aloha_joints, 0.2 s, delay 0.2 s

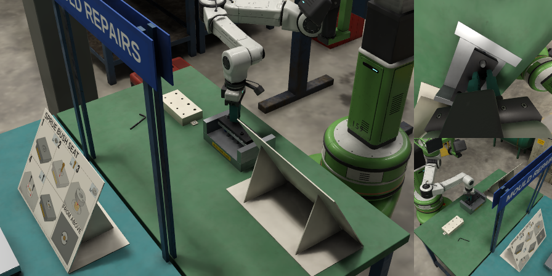R joints 49 92 -94 137 88 -86 137, 715 71 965, 0 0 -100, -75 -66 0, 18. Torso joints 404. Base. Camera 1595 1395 2103, -40 -68 -61, -86 52 -3
[0.847, 1.606, -1.641, 2.389, 1.543, -1.499, 2.387, 0.20, 0.404, 0.000, 0.000, 0.000]

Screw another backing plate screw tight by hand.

[0.850, 1.615, -1.646, 2.392, 1.545, -1.488, 1.512, 0.20, 0.404, 0.000, 0.000, 0.000]
